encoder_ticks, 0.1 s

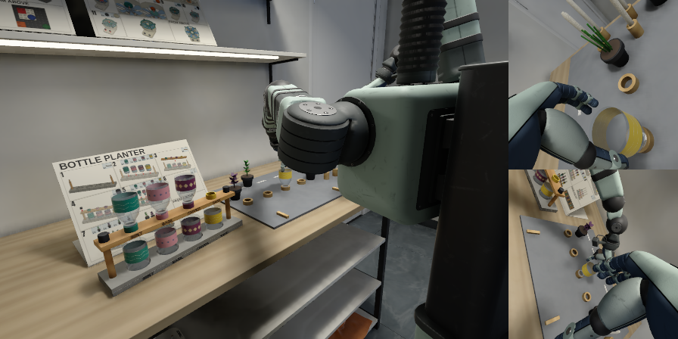R joints 170 -9 -46 121 -69 -34 -42, 389 -237 1132, 1 0 -100, 64 76 1, 81, tips 13 -10 103, 18 89 104, 3 90 105, -11 90 102. L joints 108 -19 7 46 -15 -26 -14, 653 -73 911, 0 0 -100, -71 70 0, 65, tips 13 0 105, 20 -77 105, 5 -77 105, -8 -34 55. Torso joints 711. Base. Camera -284 471 1218, 88 -38 -28, -41 -91 -5
3980,1949,1528,3429,1266,1663,1570,81,13,-10,103,18,89,104,3,90,105,-11,90,102,3282,1837,2131,2576,1877,1752,1887,65,13,0,105,20,-77,105,5,-77,105,-8,-34,55,711,0,0,2048

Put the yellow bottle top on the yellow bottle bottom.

3980,1949,1527,3429,1266,1662,1570,81,13,-10,103,18,89,104,3,90,105,-11,90,102,3258,1834,2125,2562,1881,1761,1881,57,13,-4,105,20,-72,105,5,-72,105,-8,-34,56,711,0,0,2048
